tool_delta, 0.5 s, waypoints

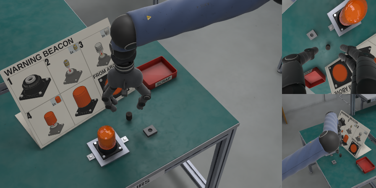R -54 970 804, 0 100 0, -100 0 6, 66, tips 0 -45 177, 15 43 178, -15 43 178. Camera 1080, 0 75 66, 100 1 0

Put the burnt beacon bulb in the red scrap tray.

R484492538500500499500t500500500i500500500m500500500
